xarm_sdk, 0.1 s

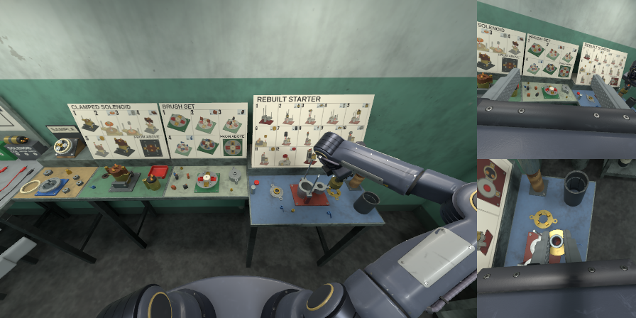R 493 -405 211, 13 -56 -82, -97 -23 0, 19. L 160 385 455, 95 -30 -7, -28 -94 20, 110. Base. Head 0 45. Camera 52 -1 749, 71 0 -71, 0 -100 0
right.set_servo_cartesian([492.9, -404.8, 211.1, 179.9, -35.2, -76.4])
right.set_gripper_position(150)
left.set_servo_cartesian([159.9, 384.9, 454.6, 109.0, -77.5, 54.1])
left.set_gripper_position(850)
base.move(0.0, 0.0, 0.0)
head.move(0.1, 45.0)

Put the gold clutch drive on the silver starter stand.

right.set_servo_cartesian([525.1, -356.0, 213.5, 180.4, -35.5, -80.5])
right.set_gripper_position(0)
left.set_servo_cartesian([159.9, 385.0, 454.5, 108.7, -77.5, 54.4])
base.move(-0.1, 0.2, 0.0)
